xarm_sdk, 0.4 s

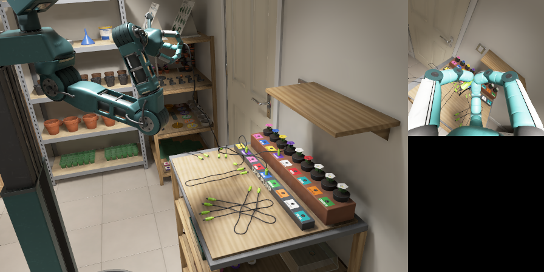R 495 -25 592, 90 27 -34, 29 -96 0, 2, tips 0 -14 138, 4 2 137, -7 4 137. Base. Camera 255 -1185 808, 23 87 -43, 96 -28 -5
arm.set_servo_cartesian([495.1, -24.9, 592.4, 179.3, -70.2, 17.4])
arm.set_gripper_position(11)
arm.move_thumb(0.0, -14.4, 137.9)
arm.move_index(4.0, 2.3, 137.1)
arm.move_middle(-7.5, 4.3, 137.4)
base.move(0.0, 0.0, 0.0)

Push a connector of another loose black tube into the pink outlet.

arm.set_servo_cartesian([495.6, -23.9, 592.2, 179.2, -70.2, 17.5])
arm.set_gripper_position(0)
arm.move_thumb(0.0, -9.3, 133.9)
arm.move_index(-1.1, -0.8, 133.0)
arm.move_middle(-1.5, 0.3, 133.3)
base.move(0.1, 0.0, 0.0)
